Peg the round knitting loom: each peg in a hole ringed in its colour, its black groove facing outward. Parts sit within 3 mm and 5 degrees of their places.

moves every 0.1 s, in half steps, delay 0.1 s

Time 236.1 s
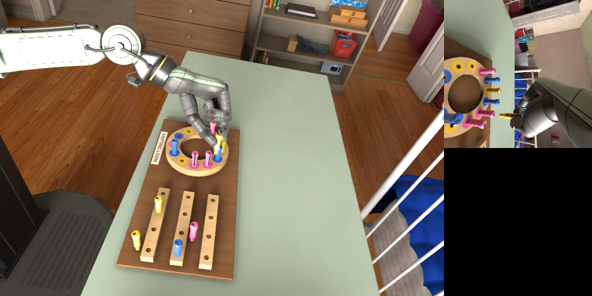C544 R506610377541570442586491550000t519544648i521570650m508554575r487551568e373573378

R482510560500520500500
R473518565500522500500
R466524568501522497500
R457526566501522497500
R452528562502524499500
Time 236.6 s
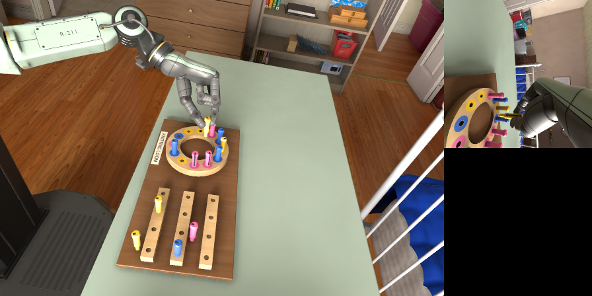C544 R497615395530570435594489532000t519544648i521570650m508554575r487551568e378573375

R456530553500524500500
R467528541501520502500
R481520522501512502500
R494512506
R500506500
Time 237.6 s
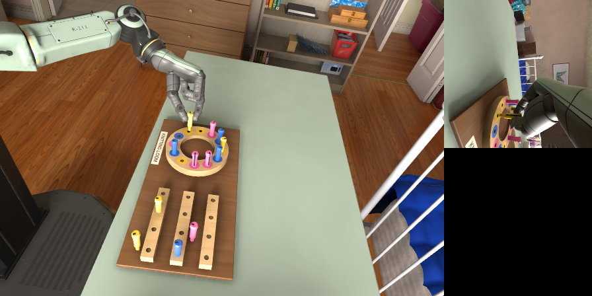C544 R489621404520570431598489517000t519544648i521570650m508554575r487551568e384573378

R497504499501502502500
hold
R500502500
R500504500
hold
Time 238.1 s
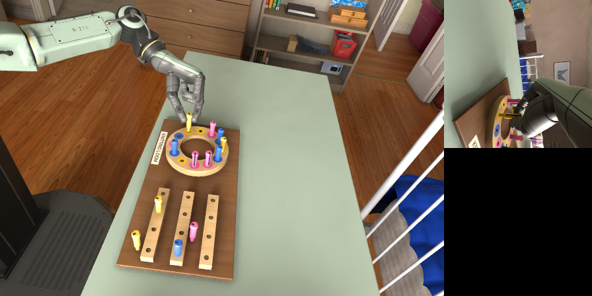C544 R489622404518571432598490516000t519544648i521570650m508554575r487551568e384573378

R500504500
R500506500
R499510498
hold
hold
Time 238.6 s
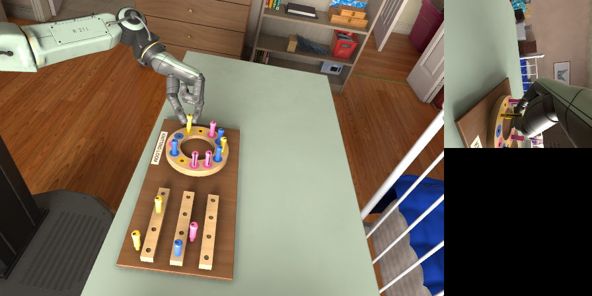C544 R489623404519571432598489516000t519544648i521570650m508554575r487551568e384573378

Rt503508498i501490497r500501499
hold
hold
hold
hold
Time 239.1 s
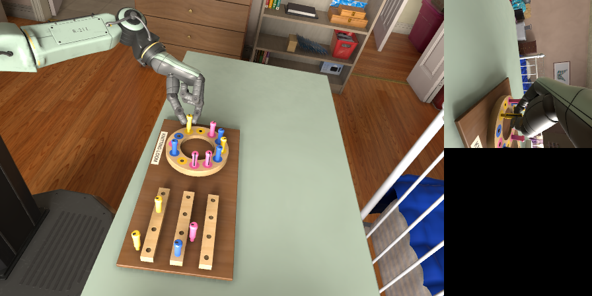C544 R489623404519571432598489516000t519544648i521570650m508554575r486552567e384573378

hold
Rt502504499i501495499
R499502498t500501500i500499500
Rt500499500i500501500
R502500499t500499500
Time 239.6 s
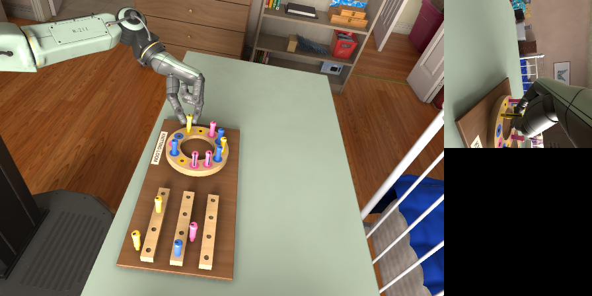C544 R489623404519571432598490516000t519543649i521571650m508554575r486552567e384573378

Rt500499500i500501500
R500498500t501499500
Rt500495500i499505500m500500501r500500501
R500496500t500493500m500500502r500498505
R502486499508498505500t500495500m500498509r500499506
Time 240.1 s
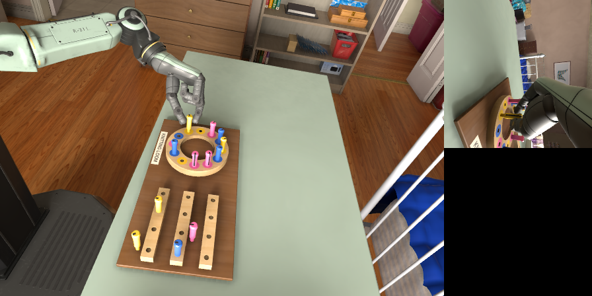C544 R489623404519571432598490516007t519538649i521575650m508554576r487551569e384573378

R501478497517494508500m500499506r500499506
R499474496524490511500t501499500m500499508r500499506
R497470495528490513500m500500506r500498505
R491472494529490515500m500500506r500498504
R487478494530490516500m500500503r500499503
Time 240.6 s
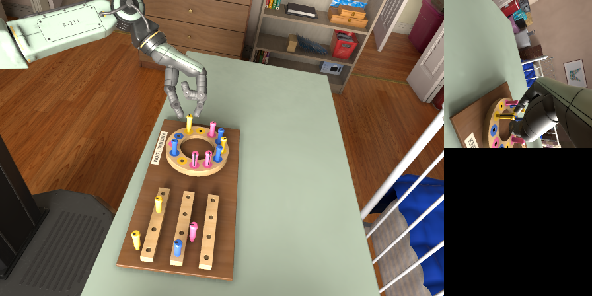C544 R488617404515584448598496522010t519536649i521577650m508552587r487549578e380573375

R481484493530492516500m500500502
R481488493530492516500
R480494494528492517500
R480502494528492517500
R482512495528492517500
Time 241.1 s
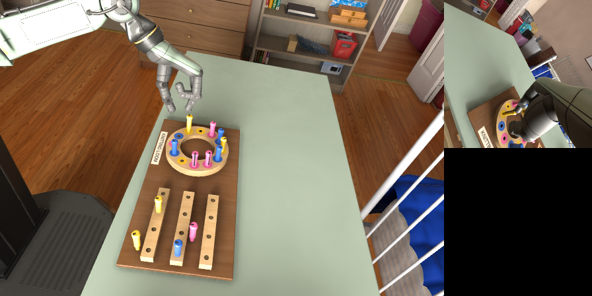C544 R482614403503597478595505531010t519535649i521577650m508552589r487548580e373572376

R482522495528494520500
R485532495528494520500
R491536494526496519500
R497530495523496516500
R501520497516498513500
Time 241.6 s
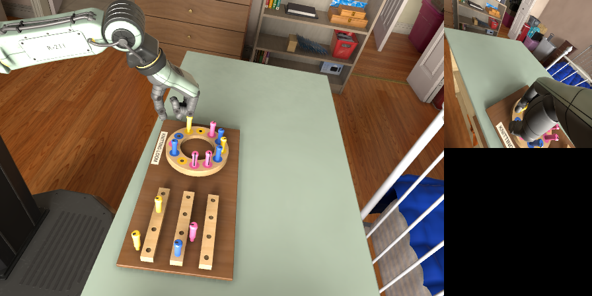C544 R478622403486599503591512539010t519535649i521577650m508552590r487548580e375573380

R499510498508498509500
R500502500
hold
hold
R499504498
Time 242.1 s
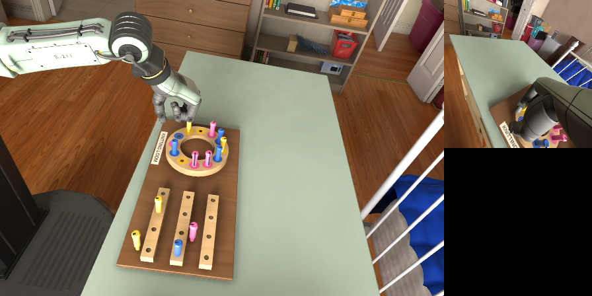C544 R478623403482598506591514540010t519535649i521577650m508552590r487548580e377573380

R499508498
R499512498
R497514499
R497518499
R497522499
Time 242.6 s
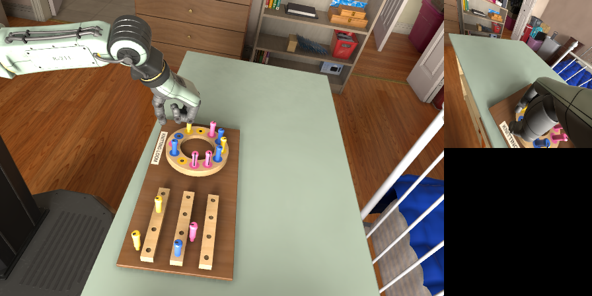C544 R478625403483598506591513540010t519535649i521577650m508552589r487548580e376573380

R497524499m499501501
R496526501
R494528499500500507500
R494528499
R494522499498500508500
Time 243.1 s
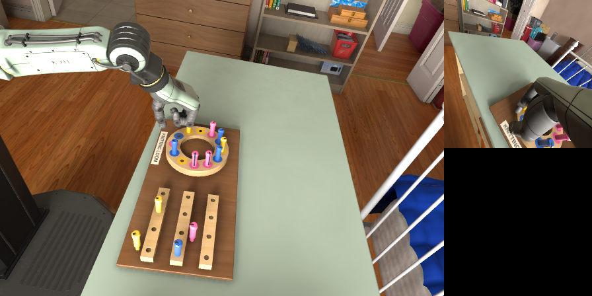C544 R478628403485599507591512540010t519535649i521577650m507552589r487548580e376573380

hold
Rm501501501
hold
R494520499
R499510498500500507500
R502496499501500504500m500501501
R503480498
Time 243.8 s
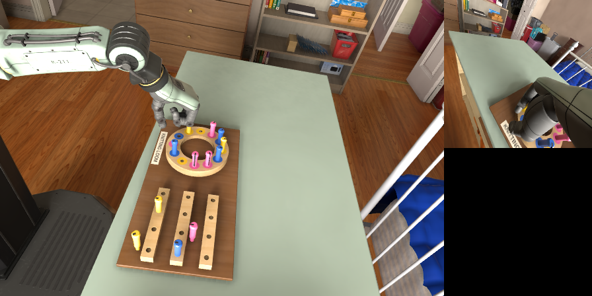C544 R478627403484599506591512540010t519535649i521577650m508553590r487548580e375573380

R502466492497500502500
R498464471492496495500m500500499
R494468447489490490500m500499499
R492476422486488490500
R491482406485488488500
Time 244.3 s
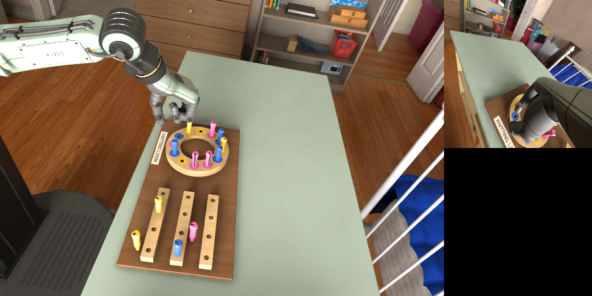C544 R477619393489599499589510544010t519535649i521577650m508553590r487548580e374573381

R490486397484488487500
R490490397484488487500
R490494397486490485500
R492496396486490485500
R490500394483488485500
